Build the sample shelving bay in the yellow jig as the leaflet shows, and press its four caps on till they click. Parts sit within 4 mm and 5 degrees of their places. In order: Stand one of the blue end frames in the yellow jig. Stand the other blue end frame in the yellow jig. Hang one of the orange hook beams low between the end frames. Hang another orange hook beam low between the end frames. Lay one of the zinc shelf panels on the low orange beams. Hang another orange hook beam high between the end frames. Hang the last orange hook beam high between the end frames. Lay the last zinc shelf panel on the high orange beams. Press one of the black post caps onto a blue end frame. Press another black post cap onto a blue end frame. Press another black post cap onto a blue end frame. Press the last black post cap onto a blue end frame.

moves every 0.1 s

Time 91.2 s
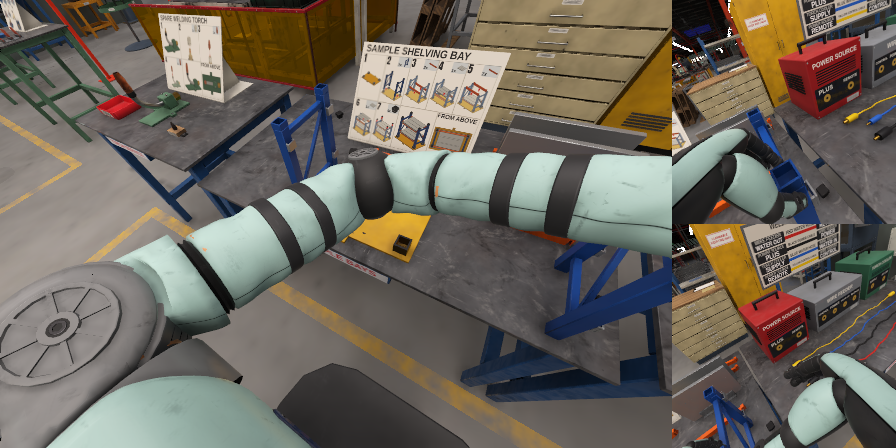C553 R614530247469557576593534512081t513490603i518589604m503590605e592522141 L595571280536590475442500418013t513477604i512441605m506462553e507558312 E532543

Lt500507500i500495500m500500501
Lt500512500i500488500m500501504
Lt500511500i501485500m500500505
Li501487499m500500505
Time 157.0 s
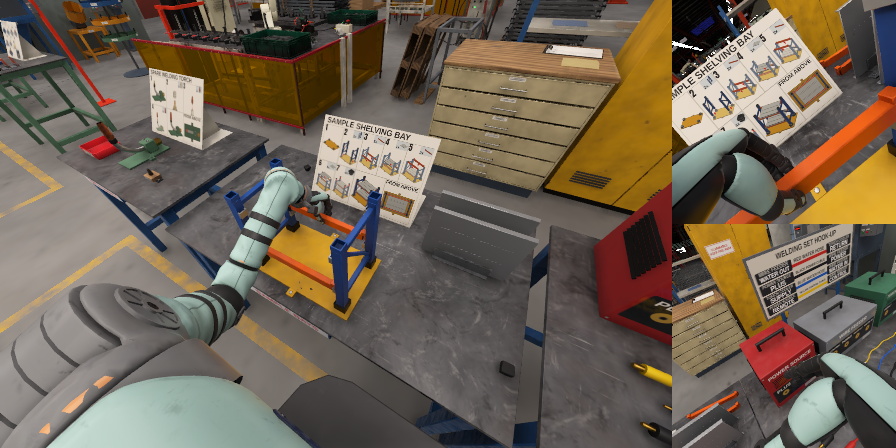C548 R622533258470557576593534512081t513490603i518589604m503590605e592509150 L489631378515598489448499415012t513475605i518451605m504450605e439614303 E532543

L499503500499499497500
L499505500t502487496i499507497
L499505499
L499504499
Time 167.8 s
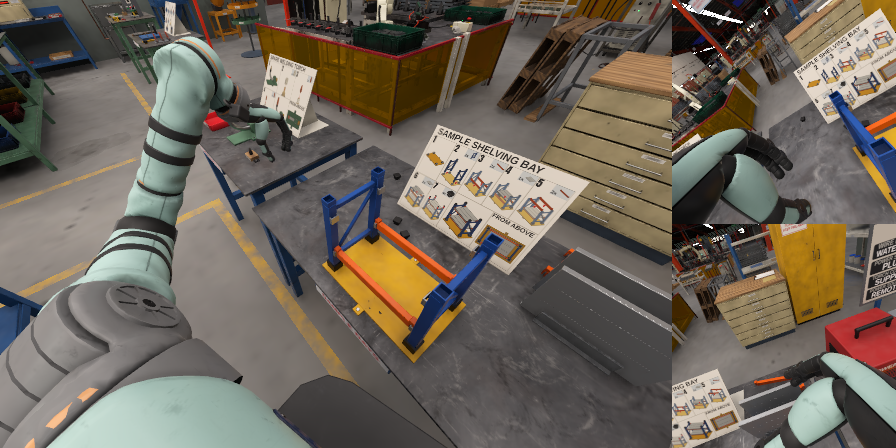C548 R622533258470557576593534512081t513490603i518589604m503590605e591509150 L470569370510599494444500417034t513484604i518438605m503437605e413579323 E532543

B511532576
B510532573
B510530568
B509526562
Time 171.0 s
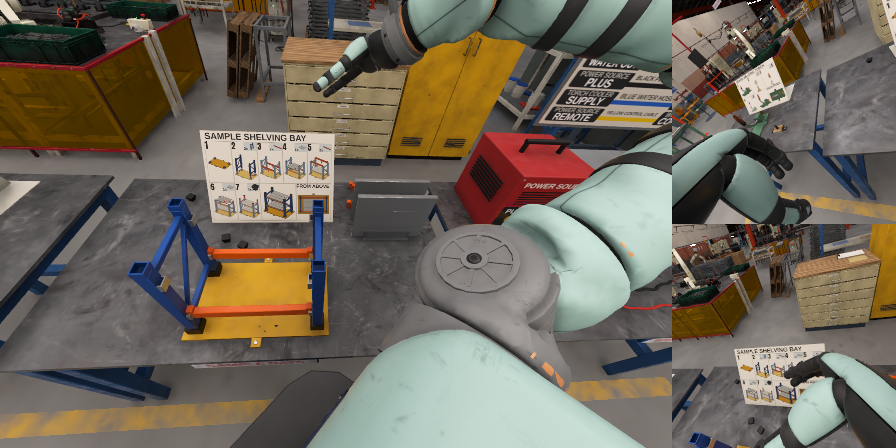C548 R499533354419557485506534594081t513490603i518589604m503590605e599509304 L360569225508599508571500430034t513484604i518438605m503437605e396579162 E452544

hold
hold
hold
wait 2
R507505503t500503501i500497501m500497500
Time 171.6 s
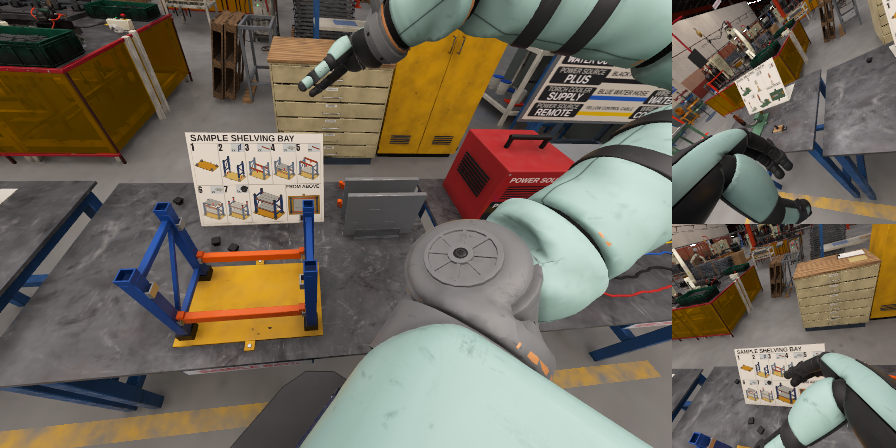C548 R496533354420557483504534594081t513490603i518589604m503590605e597509307 L360569222508599509573500431034t513484604i518438605m503437605e398579159 E451545

R513514507t500509501i500491501m500491500
R521523512t500512501i500489501m500488500
R527530517t500512500i500488500m500488500
R529533520t500511500i500490500m500488500
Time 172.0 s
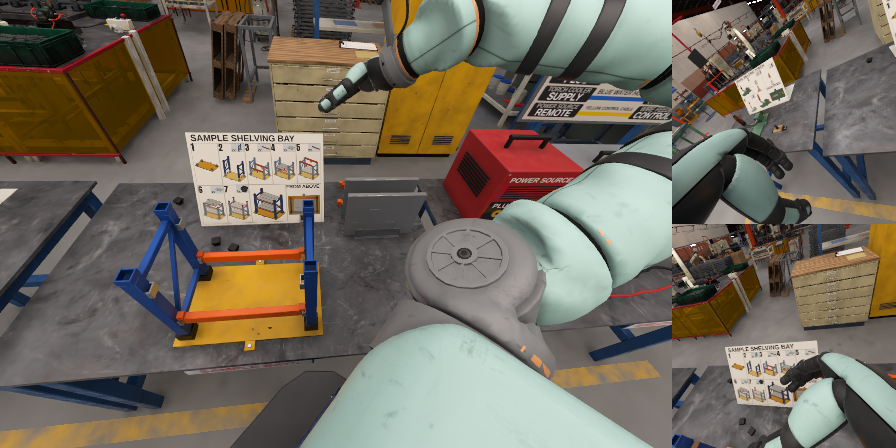C548 R502541358420557482503534594067t513500605i518579606m503580605e600511302 L360569222508599509573500431034t513484604i518438605m503437605e398579159 E451545

R529533521t500501500i500501500m500499500
R529533521t500513500i500492500m500495500
R529533521t500503500i500499500m500498500
R529533522t500503500i500497500m500495500
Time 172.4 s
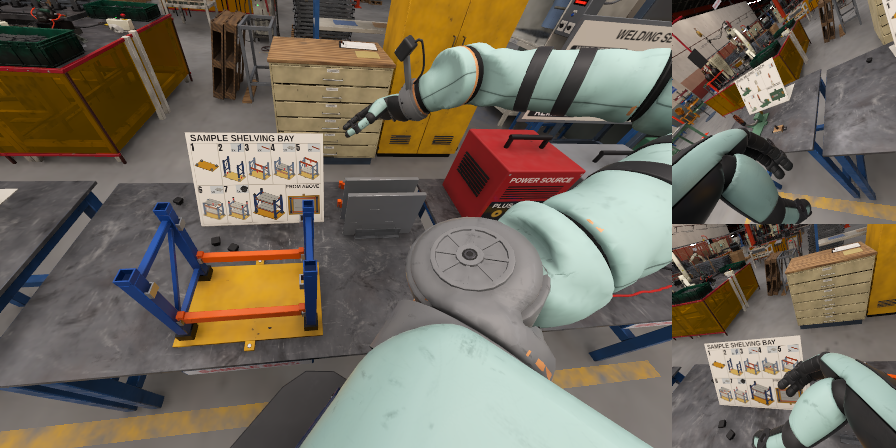C548 R516558369420557482503534594047t513511605i518570606m504571605e602516302 L360569222508599509573500431034t513484604i518438605m503437605e398579159 E451545

R529532523t500503500i500497500m500498500
R528532523t501521496i500485498m500493499
R528532524501500498500t500500499i500500499m500498500
R527531525502499495500t500495500i500503500
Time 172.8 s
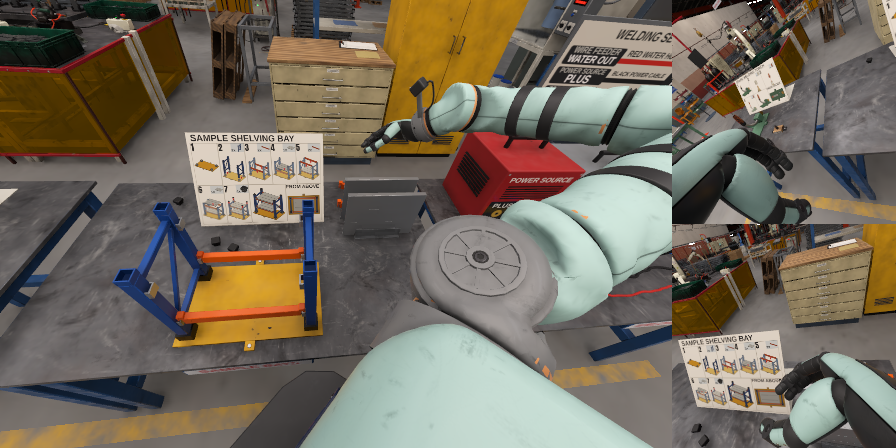C548 R527572378420557482503534594031t513521604i518562605m504567605e604523306 L360569222508599509573500431034t513484604i518438605m503437605e397579159 E451545

R526530525503498492500
R524528525504497489500i500501500
R522526525506496486500t500498500
R519523523507495484500
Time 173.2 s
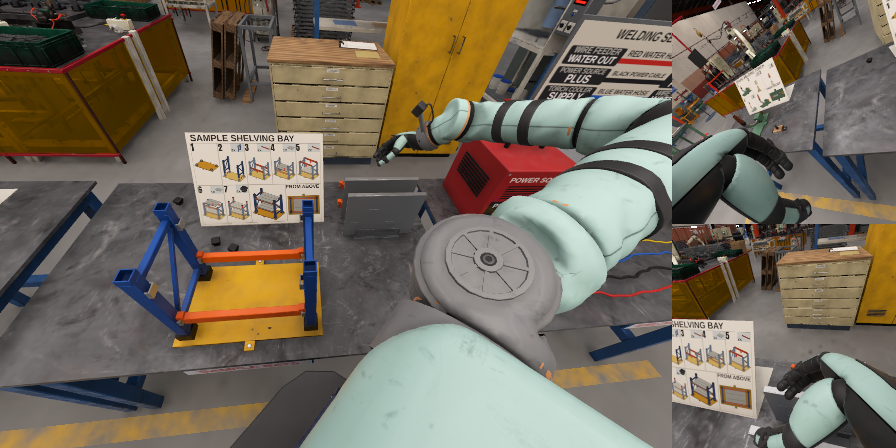C548 R539587391431570482502528596043t513512604i518567605m504567605e601526314 L360568222508599509573500431034t513484604i518438605m503437605e397579159 E451545

R516519520506495484500
R513516518506495484500
R510514516507495484500
R508512515507494484500
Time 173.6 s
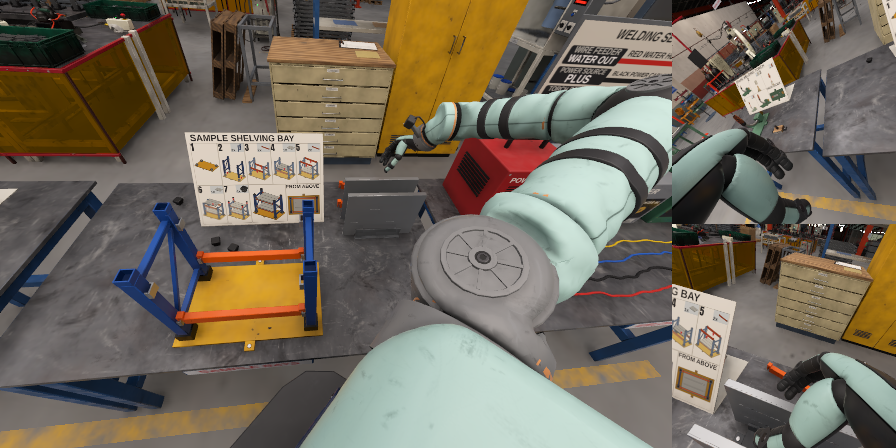C548 R546596399451586484500519598044t513511604i518567605m504567605e595525322 L360568222508599509573500431034t513484604i518438605m503437605e397579159 E451545

R507512514506494485500
R505511512506495485500
R504510510507495485500
R502509508506495485500
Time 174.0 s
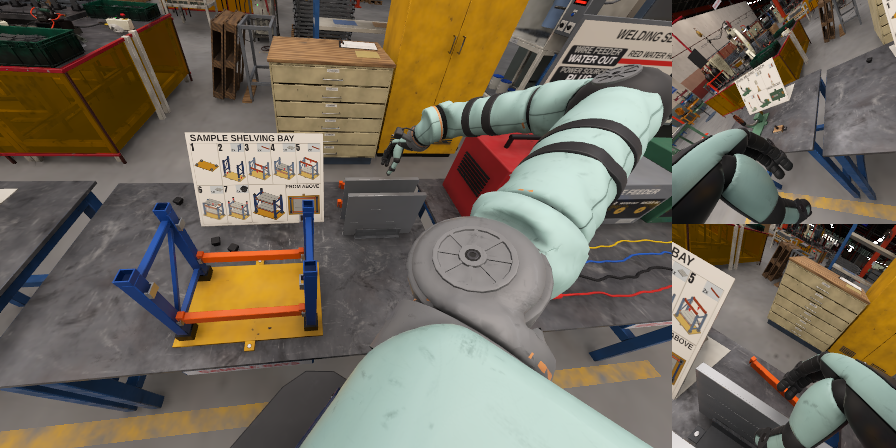C548 R549603405473596488494510599044t513511604i518567605m504567605e591525328 L360568222508599509573500431034t513484604i518438605m503437605e398579159 E451545

R501508506505496487500
R501506504504497490500
R501503501503498494500
R500501499502499497500
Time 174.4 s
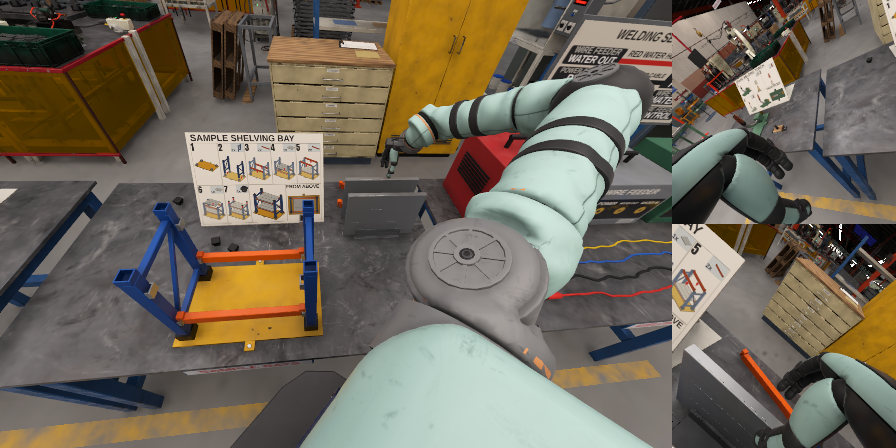C548 R550606408489599493490506599044t513511604i518567605m504567605e588525330 L360568222508599509573500431034t513484604i518438605m503437605e398579158 E451545

R500499499
hold
hold
R500503499
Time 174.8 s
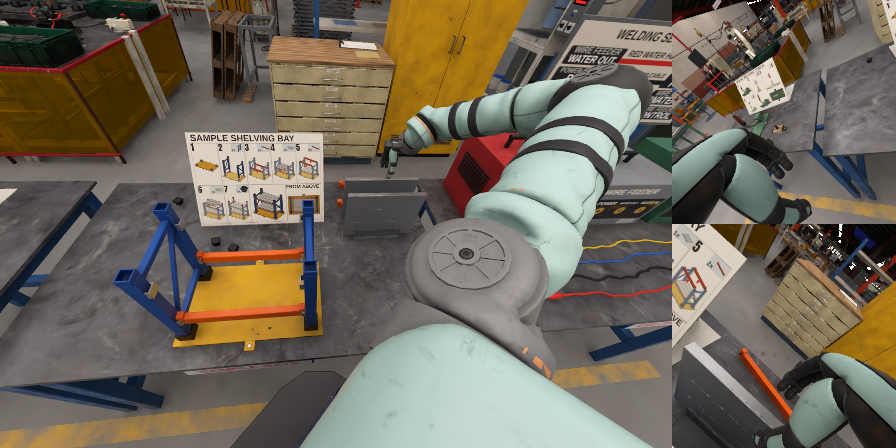C548 R550606408490599494490505599044t513511604i518567605m504567605e588525331 L360568222508599509573500431034t513484604i518438605m503437605e398579159 E451545

R500509499
R500515500
R500519500499500499500
R500520500
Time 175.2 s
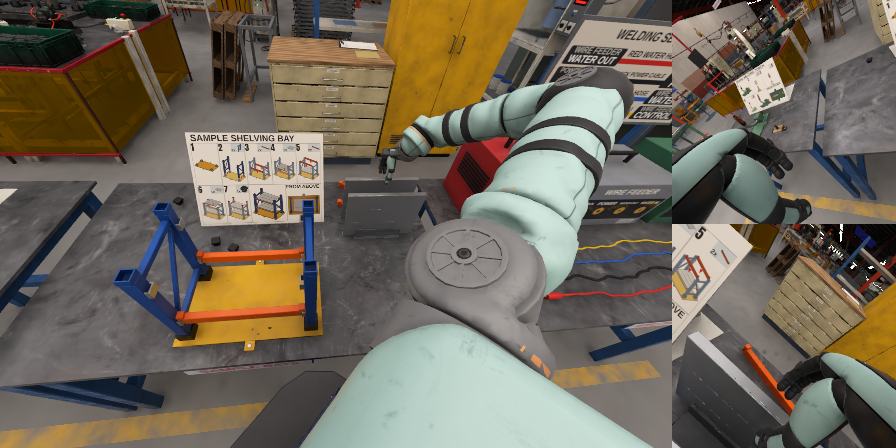C548 R550613408490599493490506599044t513511604i518567605m504567605e586527334 L360568222508599509573500431034t513484604i518438605m503437605e398579159 E451545

R500518499
R501513499
R501507499
R501502499
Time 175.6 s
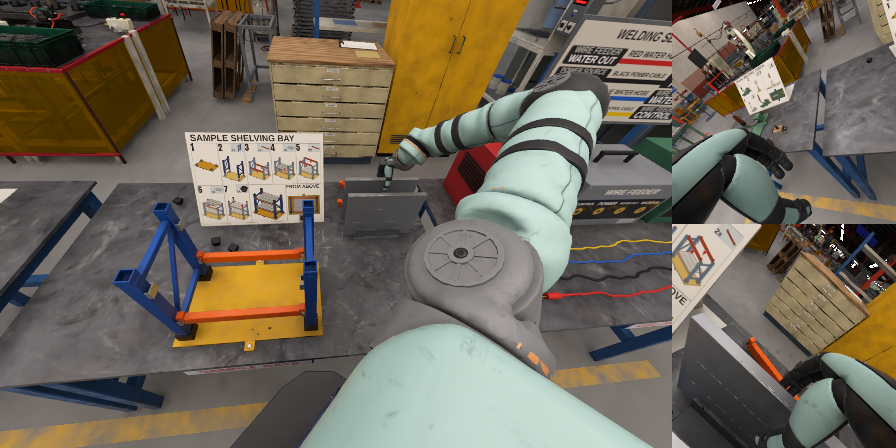C548 R550620408491599493490506599044t513511604i518567605m504567605e583529336 L360568222508599509573500431034t513484604i518438605m503437605e398579158 E451545

hold
hold
Rt500503500i500497500m500497500
Rt500505500i500495500m500495500
R500499499t500505500m500495500
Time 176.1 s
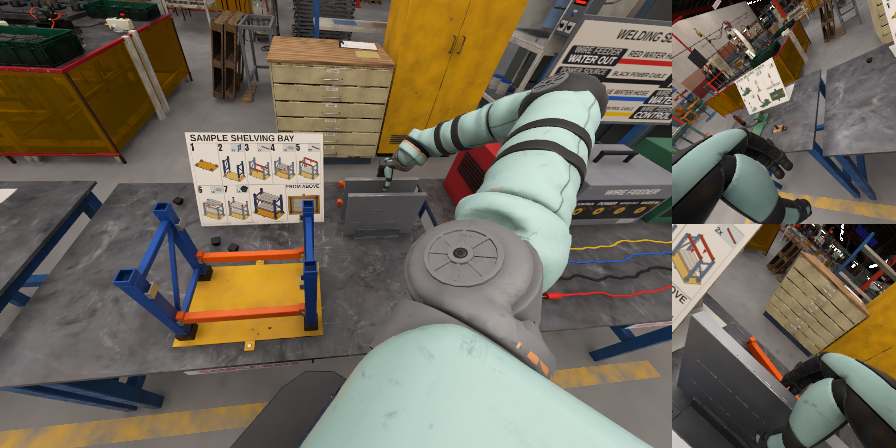C548 R550620408491599493490506599039t513513604i518565605m504565605e583529336 L360568222508599509573500431034t513484604i518438605m503437605e398579159 E451545

Rt500505500i500495500m500495500
Rt500504500i500495500m500495500
Rt500504500i500496500m500495500
Rt500504500i500496500m500495500
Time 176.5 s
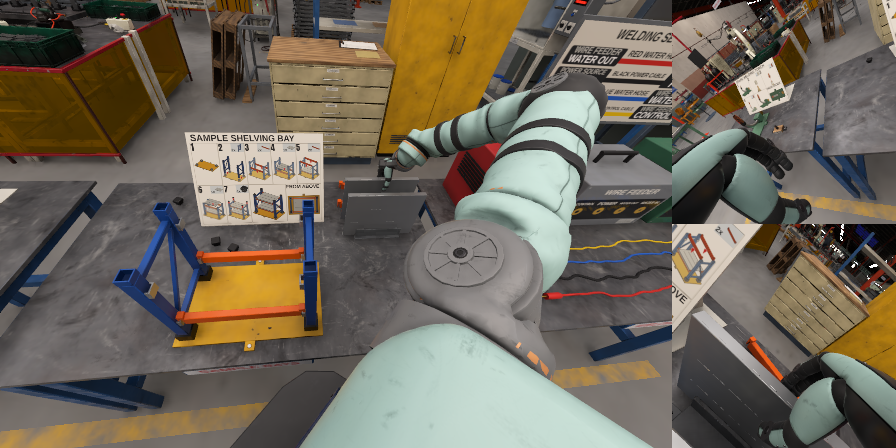C548 R550620408491599493490506599029t513518604i518560605m504559605e583529336 L360568222508599509573500431034t513484604i518438605m503437605e398579159 E451545

Rt500504500i500496500m500495500
Rt500504500i500496500m500495500
Rt500504500i500496500m500495500
Rt500504500i500496500m500495500
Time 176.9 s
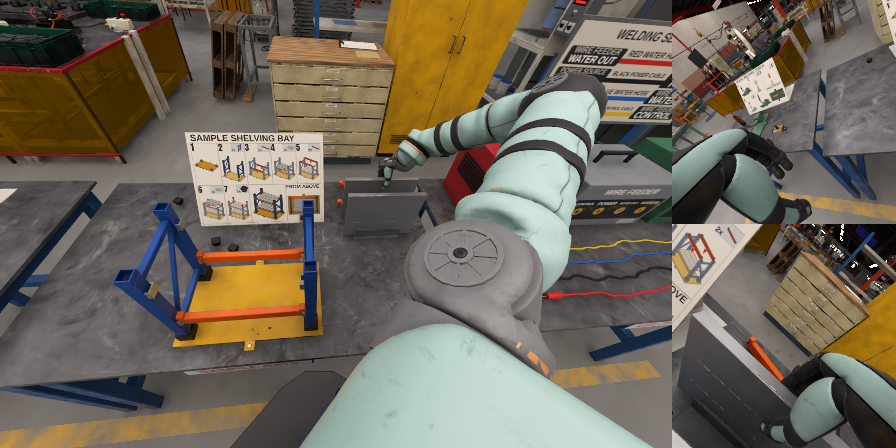C548 R550620408491599493490506599018t513523604i518554605m504552605e583529336 L360568222508599509573500431034t513484604i518438605m503437605e398579159 E451545

Rt500504500i500496500m500495500
Rt500504500i500495500m500495500
Rt499504500i500495500m500494500
Rt499504500i500495500m500494500
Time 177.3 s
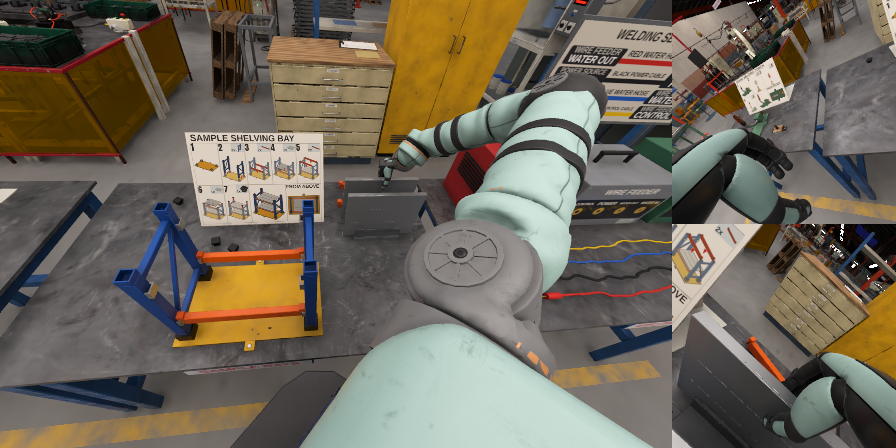C548 R550620408491599493490506599008t513528604i518549605m504547606e583529336 L360568222508599509573500431034t513484604i518438605m503437605e398579159 E451545

Rt500505500i500495500m500500499
Rt500505500i500495500
Rt500502499i500498499m500498499
Rt501505498i500496498m500495499
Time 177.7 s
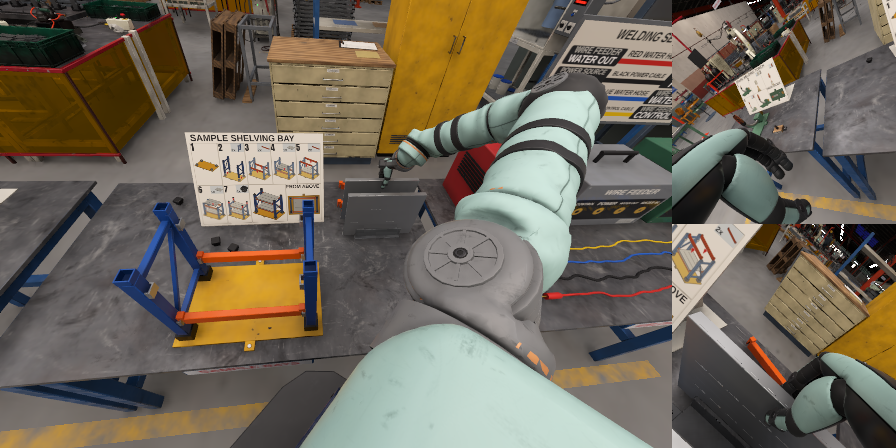C548 R550620408491599493490506599002t513530605i518545606m504545605e583529337 L360568222508599509573500431034t513484604i518438605m503437605e398579159 E451545

Rt501510496i499494497m500494499
Rt501512495i499494497m500495498
Rt501512496m500495498
Ri500495498
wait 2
R501493499
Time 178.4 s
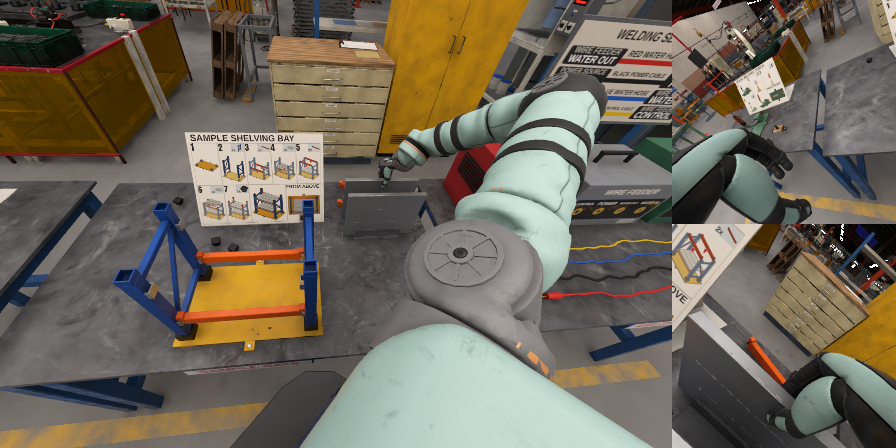C548 R550620408491599493490506599000t513532604i518543604m503543605e583529336 L360568222508599509573500431034t513484604i518438605m503437605e398579158 E451545

R501488499501500500500
R500480499
R500475499
R500473498
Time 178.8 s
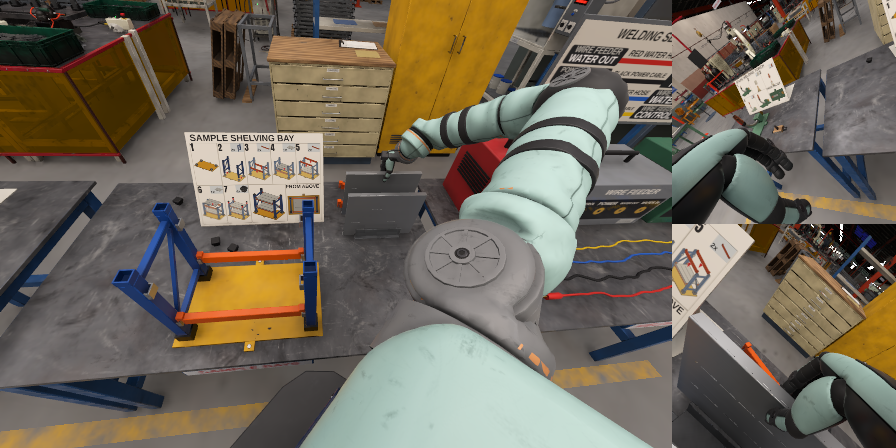C548 R550614408491599494490506599000t513531604i518543604m503543605e585527333 L360568221508599508573500431034t513484604i518438605m503437605e397579158 E451545

R500474498m501494497
R500481499
R500488499
R500492499
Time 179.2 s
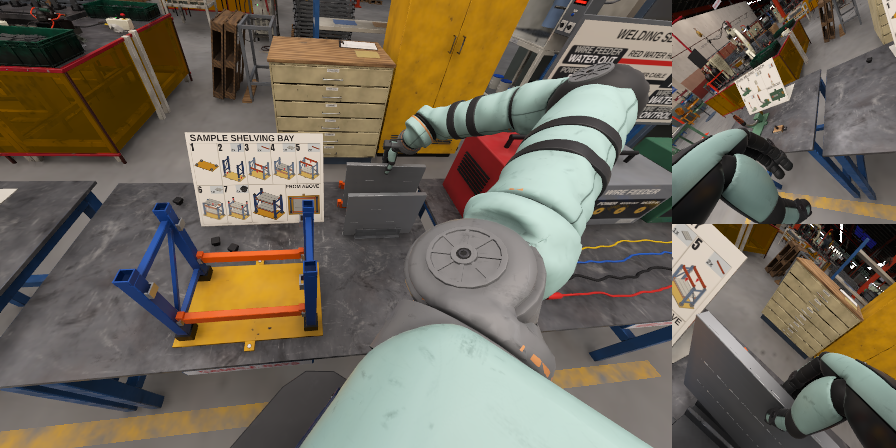C548 R550606408491599494490506599000t513531604i518543604m503542605e587525331 L360568222508599509573500431034t513484604i518438605m503437605e398579158 E451545

hold
hold
hold
hold
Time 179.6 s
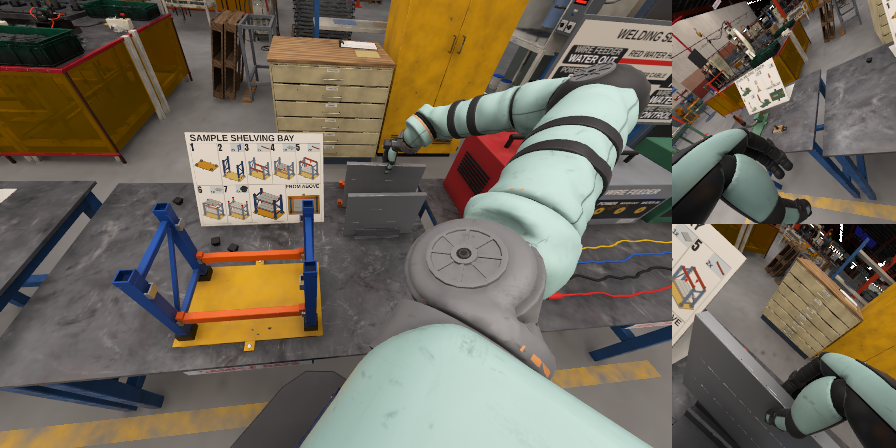C548 R550606408491599493490506599000t513531604i518543604m503542605e588525331 L360568221508599509573500431034t513484604i518438605m503437605e398579158 E451545

hold
R500497498
hold
hold
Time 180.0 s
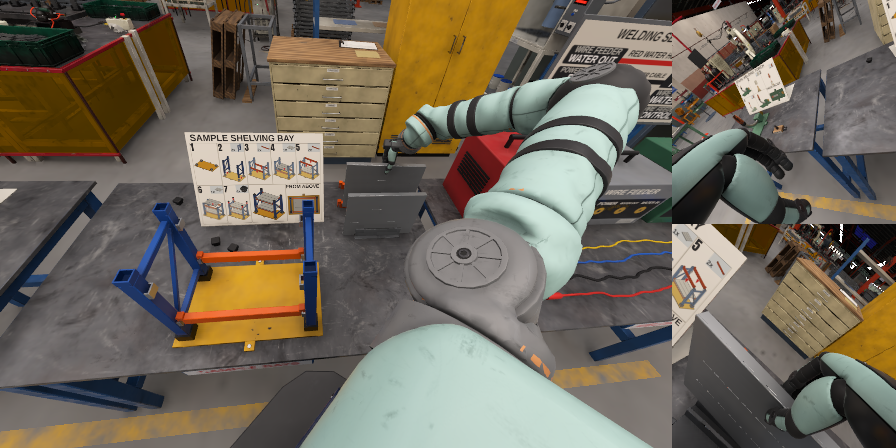C548 R550606408491599494490506599000t513531604i518543604m503542605e588525331 L360568221508599508573500431034t513484604i518438605m503437605e398579158 E451545

R500491498500501500500
R499484498501503500500
R499475498501505500500t500511496i499496499e507499493
R498466498500506500500
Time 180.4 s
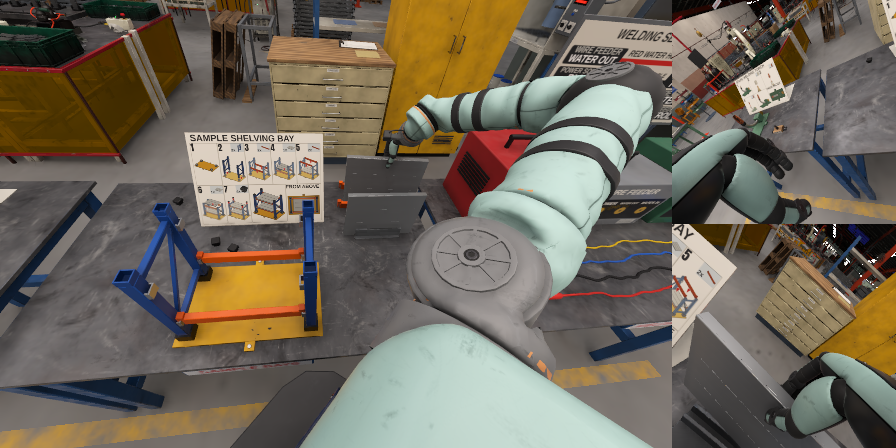C548 R549599408490599495496505600000t513531604i517544605m503542605e589525329 L360568221508599508573500431034t513484604i518438605m503437605e398579158 E451545

R496460496500509500500
R493456496500512500500
R490455496500513500500
R489457495500514500500
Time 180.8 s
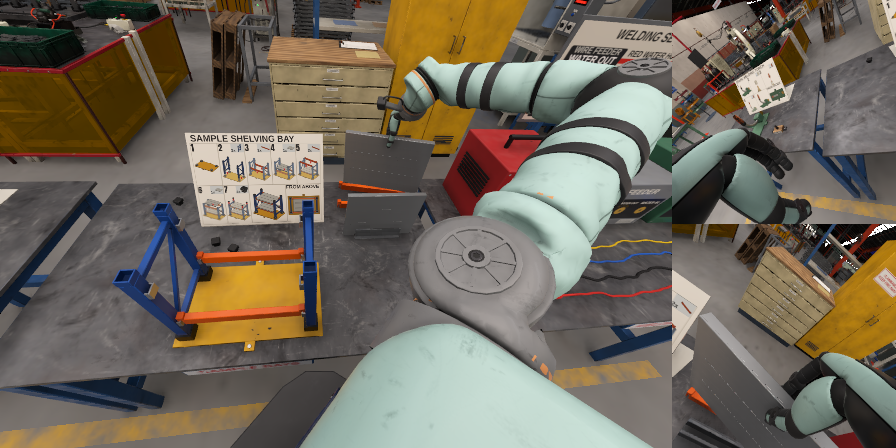C548 R546581407490599496514505599000t513531604i517544605m503542605e591523326 L360569222508599508573500431034t513484604i518438605m503437605e397579158 E451545

R488461494500515500500
R486465493500515500500
R485469493500515500500
R485472494500515500500
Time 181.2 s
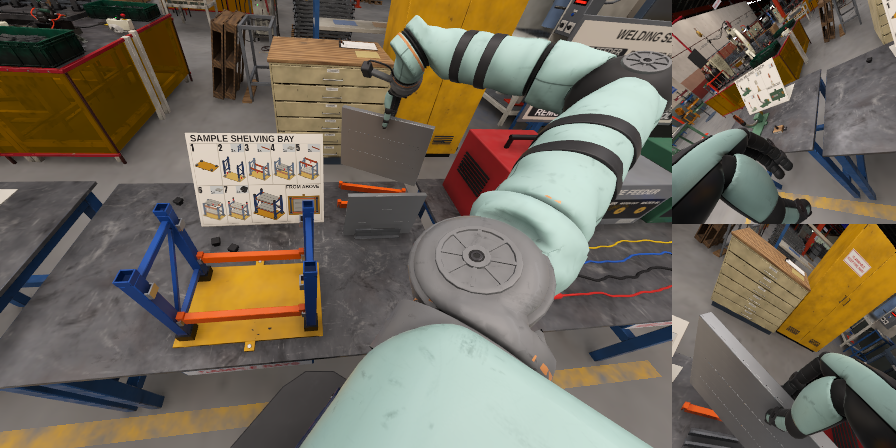C548 R540567405489599499536505593000t513531604i517544605m503542605e589522328 L360569222508599508573500431034t513484604i518438605m503437605e398579158 E451545

R484474494500516500500
R483477493500516500500
R483479492500515499500
R483481493499515499500
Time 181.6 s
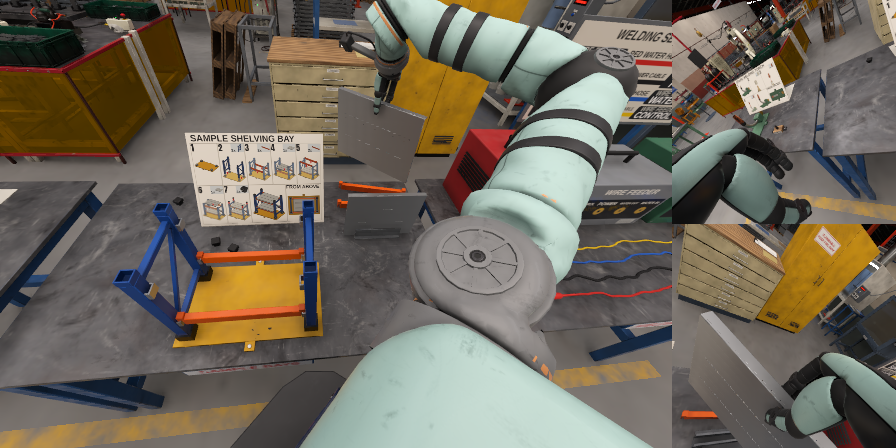C548 R533558402489599502557505582000t513531604i517544605m503542605e583522333 L360569222508599508573500431034t513484604i518438605m503437605e398579158 E451545

R482483493499515500500
R481484492500515500500t499511496m501494496
R482485492500515500500
R482487493500515500500
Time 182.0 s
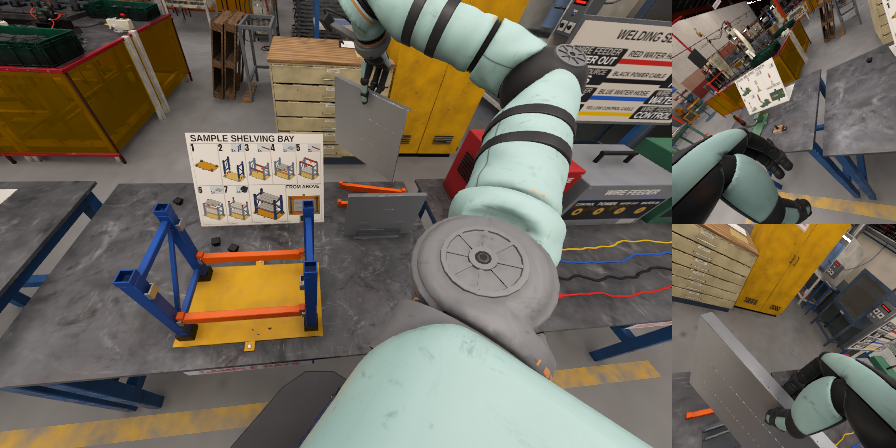C548 R525553400489599504574506567000t513531604i517544605m505542605e575524340 L360569221508599508573500431034t513484604i518438605m503437605e398579158 E451545

R481489492500515500500
R480490492500515500500
R481490492500515500500
R482489492500515500500
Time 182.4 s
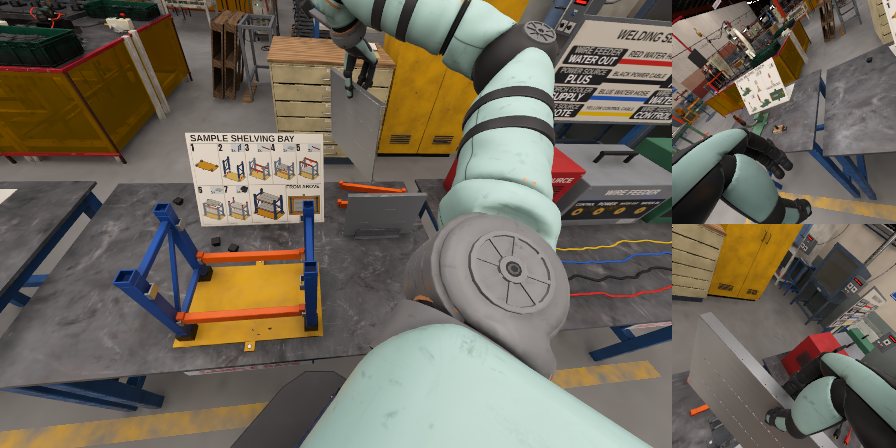C548 R517549397489599506588507547000t512531604i517544605m505542604e564519344 L360569221508599508573500431034t513484604i518438605m503437605e398579158 E451545

R482490491500515500500
R482492491500515500500
R482494492500514500500
R482494492500514500500e472486499
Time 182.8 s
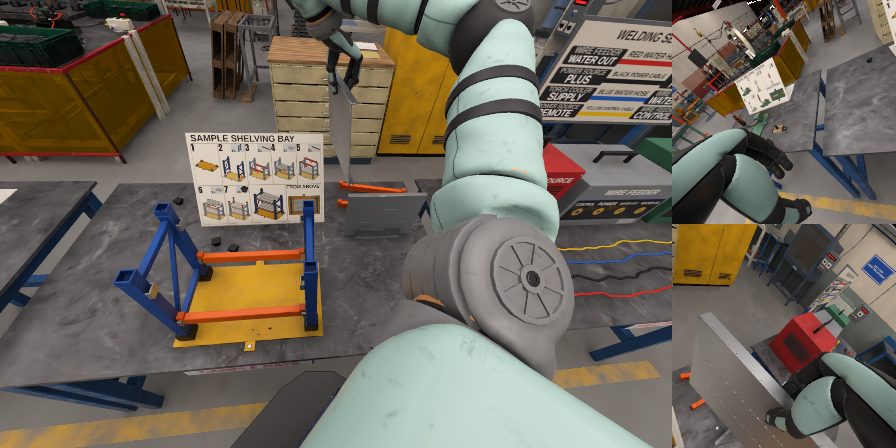C548 R508547394491599508596507526000t512531604i517544605m505542604e553513345 L360569221508599508573500431034t513484604i518438605m503437605e398579158 E451545

R482495492501515500500e472486498
R483495492501514500500e474490498
R490496494500509500500e483495499
Re493499500
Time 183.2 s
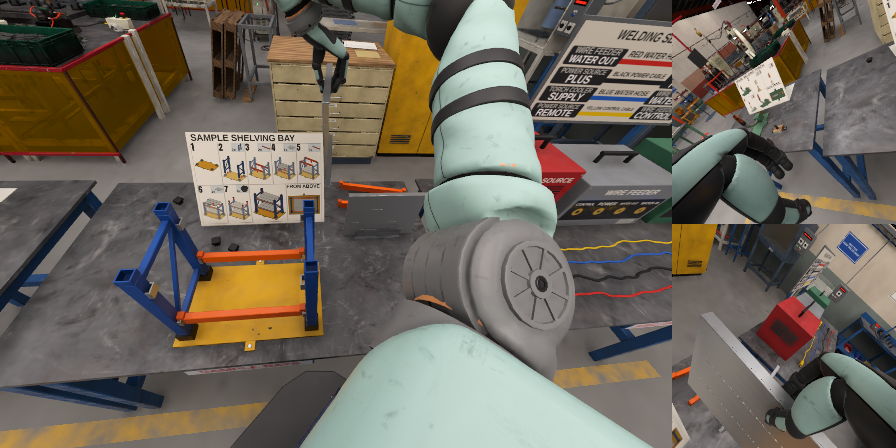C548 R502546392493599510599506509000t512531604i517544605m505542604e544509344 L360569221508599509573500431034t513484604i518438605m503437605e398579158 E451545

hold
hold
hold
hold
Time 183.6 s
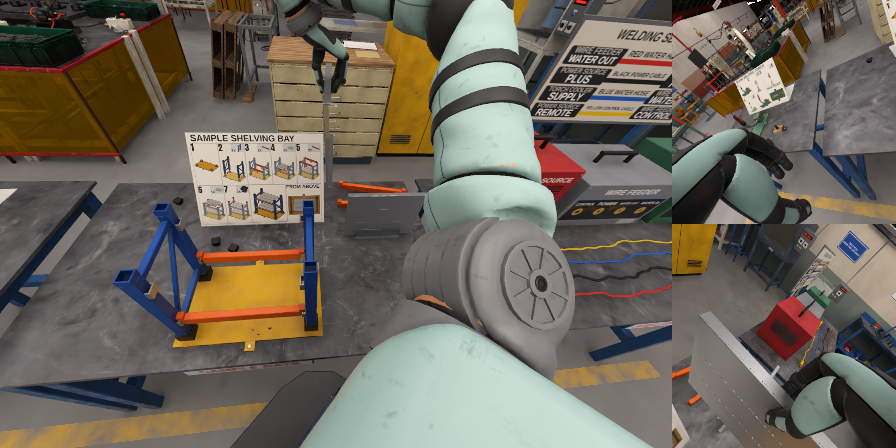C548 R502547392492599510599507510000t512531604i517544605m505542604e543509344 L360568221508599509573500431034t513484604i518438605m503437605e398579158 E451545

R492498495500506500500
R484498492500513501500
R481498491501515501500
R481499491501515500500
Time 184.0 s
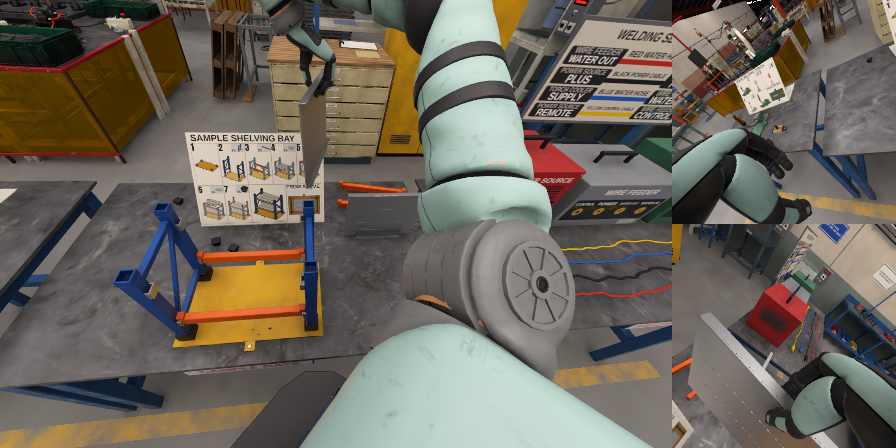C548 R496547390494599512599507491000t512531604i517543605m505542604e536507344 L360569221508599509573500431034t513484604i518438605m503437605e398579158 E451545

R482500491500515500500
R483500491500515501500
R483501491501515501500
R483503491501515500500
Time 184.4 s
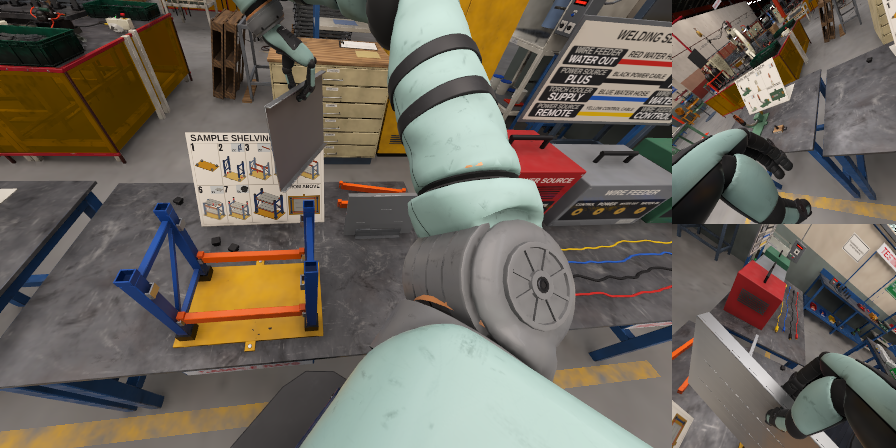C548 R487549386496599513595508468000t512531604i517543605m505542604e525506342 L360569221508599509573500431034t513484604i518438605m503437605e398579158 E451545

R483504490500515500500
R483505490500514501500
R483506490501515501500
R484506490501515501500
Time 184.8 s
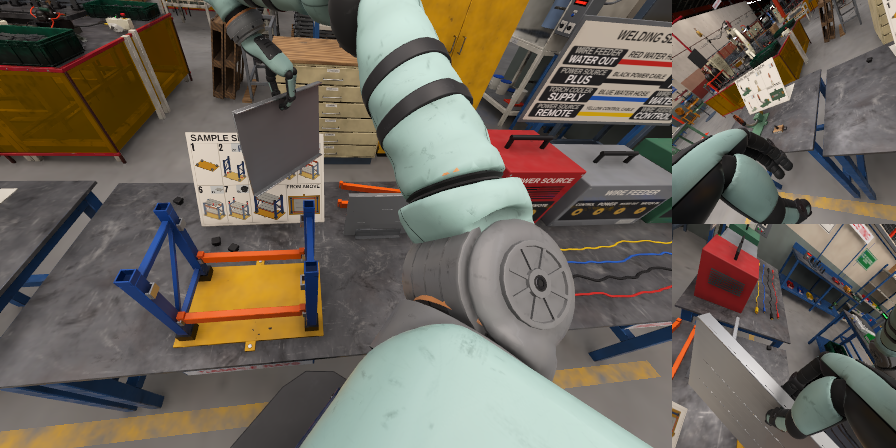C548 R479552383499599514585509447000t512531604i517543605m505542604e514508340 L360569221508599509573500431034t513484604i518438605m503437605e398579158 E451545

R484507490500515500500
R484509490500515500500
R484510489501514501500
R485512488501515501500
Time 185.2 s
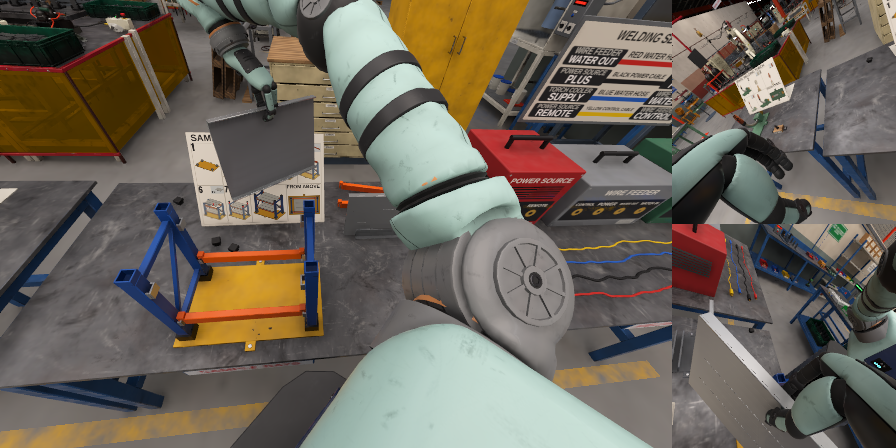C548 R471558379502599515570509430000t512531604i517543605m505542604e506512338 L361569221508599509573500431034t513484604i518438605m503437605e398579158 E451545

R486513488500515501500
R487514488500515500500
R486516487501515500500t500512496
R486518486501515501500e498517506
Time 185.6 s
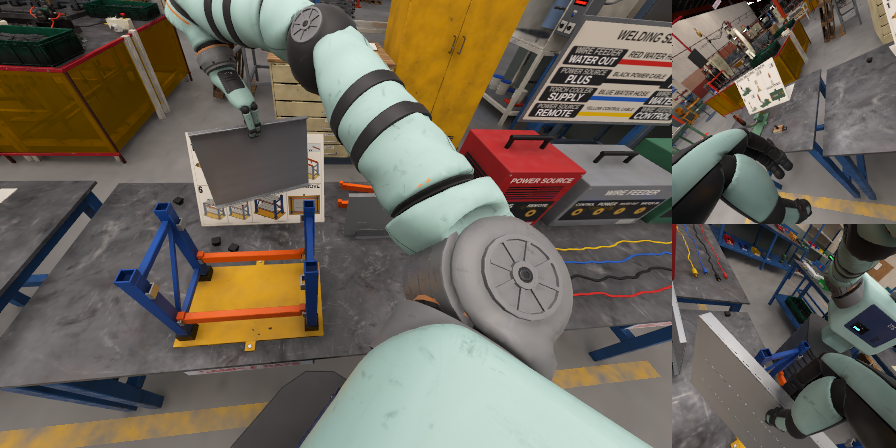C548 R464565374506599515552510415000t512531604i517543605m505542604e502519340 L361569221508599509573500431034t513484604i518438605m503437605e398579158 E451545

R488521485500515501500e501518508
R489523484500515501500e503518509
R490526483501515501500
R492530482501515501500
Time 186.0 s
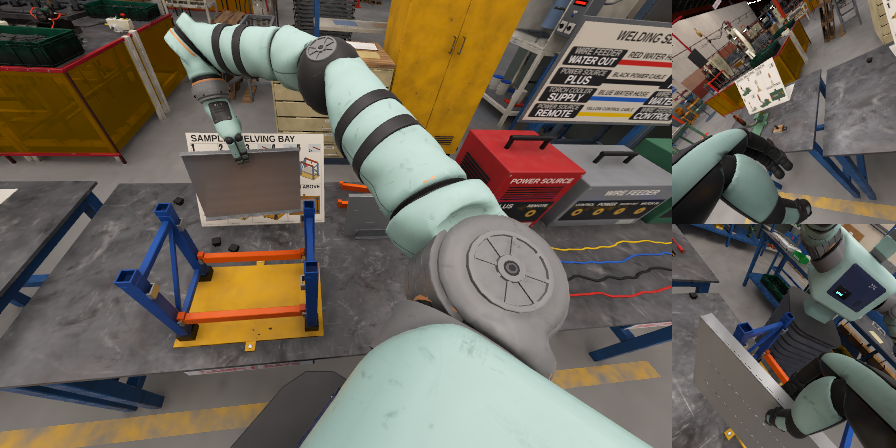C548 R458578367509599515531511406000t512531604i517544605m505542604e505527344 L360569221508599509573500431034t513484604i518438605m503437605e398579158 E451545

R494530482500513501500
R496528483500511501500m499495498
R498524485500507501500
R501518488
